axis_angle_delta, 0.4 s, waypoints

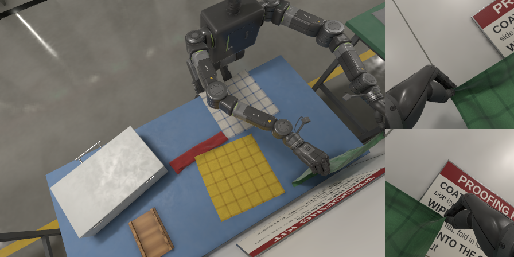R 832 -105 1164, 79 15 -60, 60 6 80, 0, tips 15 44 124, 21 51 126, 5 44 124, -10 43 56, -22 42 51. L 831 210 1163, 78 -15 -61, -61 6 -79, 0, tips 16 -41 124, 26 -47 125, 6 -44 124, -10 -43 56, -22 -42 51. Base. Camera 760 -576 2019, -36 13 -92, 48 88 -6

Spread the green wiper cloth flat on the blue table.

right position: -3.1 0.6 -3.0; rotation: -0.06 0.99 0.12 3.3; thumb: 0.3 2.8 -1.4; index: -0.2 -1.7 -0.7; middle: -0.1 -1.0 -0.7; ring: 0.0 0.0 0.0; little: 0.0 0.0 0.0
left position: -3.6 -0.3 -3.0; rotation: 0.09 0.99 -0.14 2.9; thumb: 0.3 -2.9 -1.4; index: -0.7 1.3 -0.6; middle: -0.1 1.1 -0.7; ring: 0.0 0.0 0.0; little: 0.1 0.0 0.0
base: 0.0 0.0 0.0
